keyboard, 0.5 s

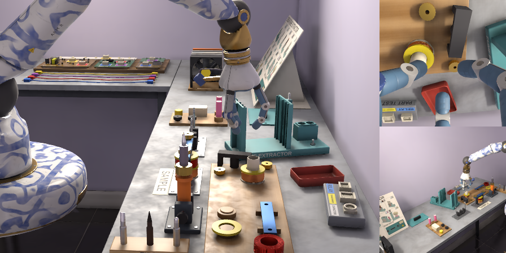R 123 393 1202, 11 99 4, 61 -10 79, 40, tips 0 -28 146, 24 13 146, -24 14 146. Camera 525, 0 31 95, 100 0 0

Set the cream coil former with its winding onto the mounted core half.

> d21 f40 s39 k2 j6
